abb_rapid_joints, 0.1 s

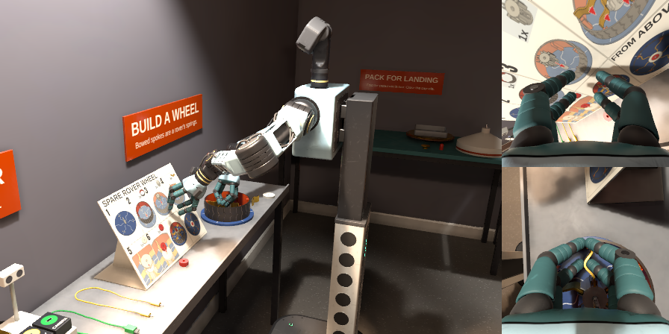R joints 51 27 -85 98 62 -51 71, 399 63 83, 5 53 -85, 100 -5 3, 0, tips 19 -7 131, 19 7 130, -19 8 131, -19 -9 131. L joints 15 81 -46 131 19 -61 109, 456 338 165, 64 17 -75, -53 -60 -60, 28, tips 18 22 132, 19 -22 131, -19 -22 131, -19 22 131. Torso joints 797. Base. Camera -266 1591 762, 32 -90 -30, -94 -34 2
T_ROB_R: MoveAbsJ [51.4,26.5,-85.0,97.9,62.5,-51.2,71.3], vmax, fine, tool0;
T_ROB_R: g_MoveTo 0.0;
T_ROB_R: Set_thumb [18.6,-6.6,130.6];
T_ROB_R: Set_index [18.6,6.9,130.2];
T_ROB_R: Set_middle [-18.6,8.4,131.2];
T_ROB_R: Set_ring [-18.6,-9.2,131.0];
T_ROB_L: MoveAbsJ [14.9,80.6,-45.6,130.8,18.8,-61.1,108.5], vmax, fine, tool0;
T_ROB_L: g_MoveTo 27.9;
T_ROB_L: Set_thumb [18.2,22.2,131.6];
T_ROB_L: Set_index [18.6,-21.9,131.4];
T_ROB_L: Set_middle [-18.6,-22.0,131.3];
T_ROB_L: Set_ring [-18.6,21.7,131.3];
Set_torso [796.6];
Set_base [0.0,0.0,0.0];

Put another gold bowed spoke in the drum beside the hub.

T_ROB_R: MoveAbsJ [50.7,26.3,-85.2,96.9,62.3,-50.2,70.5], vmax, fine, tool0;
T_ROB_R: Set_thumb [18.6,-4.9,130.0];
T_ROB_R: Set_index [18.6,3.8,129.1];
T_ROB_R: Set_middle [-18.6,3.4,129.2];
T_ROB_R: Set_ring [-18.6,-4.3,129.1];
T_ROB_L: g_MoveTo 27.8;
T_ROB_L: Set_middle [-18.6,-22.1,131.3];
Set_base [0.0,0.2,0.0];
